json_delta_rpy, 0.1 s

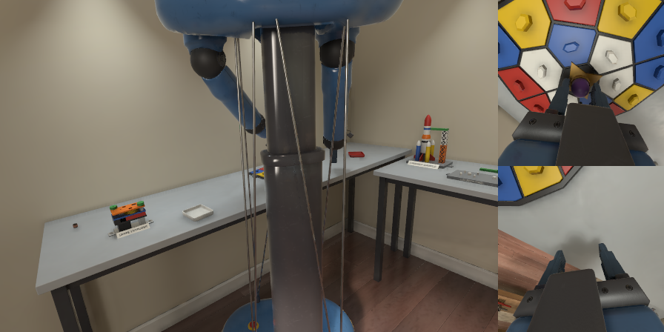R 524 -394 67, 0 0 -100, 96 -27 0, 66. L 562 -127 44, 0 0 -100, -100 2 0, 43. Base. Camera -838 179 445, 96 -7 -26, -10 -99 -8

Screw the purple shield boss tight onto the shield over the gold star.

{"left": {"position": {"x": -0.3, "y": 0.0, "z": 0.4}, "rotation": {"roll": 0.0, "pitch": 0.0, "yaw": 11.9}}}
